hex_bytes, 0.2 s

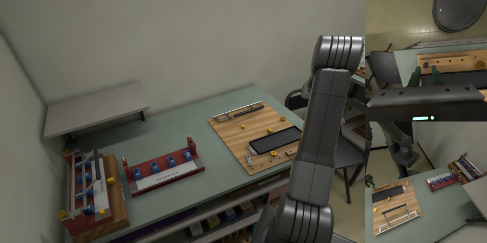R 526 770 774, 0 100 0, -93 0 -36, 28. Base. Camera 851, -6 63 77, 99 10 0

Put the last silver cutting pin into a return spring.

8097F8860800800800BE1800800800
